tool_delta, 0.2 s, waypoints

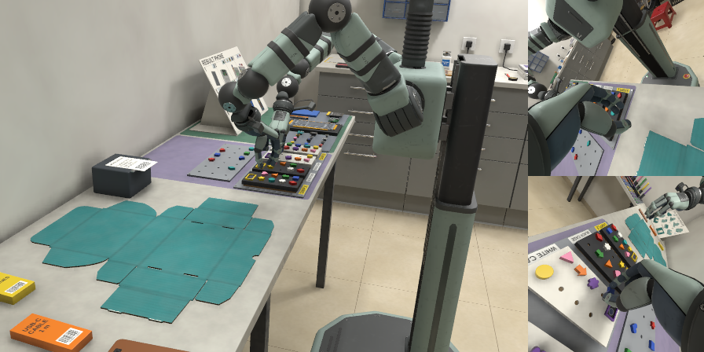R 71 509 1551, 0 100 -1, -28 -1 -96, 5, tips 13 28 104, 14 52 105, 5 38 53, -9 36 47. L 22 442 1234, 1 100 0, -73 0 -68, 21, tips 12 -23 105, 20 -56 105, 5 -56 106, -8 -34 55. Base. Camera 557, 1 36 93, 100 -4 0

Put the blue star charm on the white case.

R522470503500500500495t501509497i501491497m500500499r500500499 L500500500500500500501t500500500i500500500m500500500r500500500 B500500500
